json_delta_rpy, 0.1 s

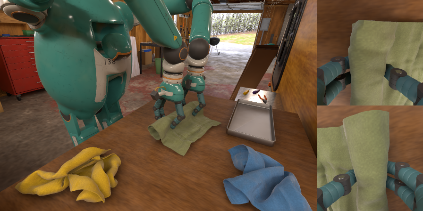R 419 -55 845, -4 0 -100, -98 17 4, 28, tips 0 -23 145, 12 21 146, -12 22 147. L 444 77 845, -3 0 -100, 98 -17 -3, 28, tips 0 23 145, 12 -22 147, -12 -22 146. Base. Camera 655 -511 1138, -47 78 -41, 85 53 3

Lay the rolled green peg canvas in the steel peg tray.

{"right": {"position": {"x": 1.1, "y": 0.0, "z": 4.2}, "rotation": {"roll": 0.0, "pitch": 0.0, "yaw": 0.5}, "grip": 0.10}, "left": {"position": {"x": -0.4, "y": 0.0, "z": 4.6}, "rotation": {"roll": 0.0, "pitch": 0.0, "yaw": 0.4}, "grip": 0.11}}
